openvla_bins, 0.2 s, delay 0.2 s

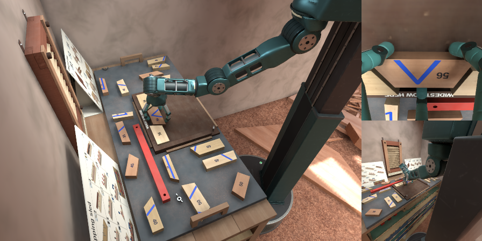R -111 -28 1155, -1 69 72, -13 71 -69, 87, tips 0 -53 153, 45 26 153, -44 26 153. Base. Camera 872, 1 -69 -72

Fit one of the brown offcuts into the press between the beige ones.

128 127 127 121 117 138 150 128 128 128 128 128 128 128 128 128 128 128 128
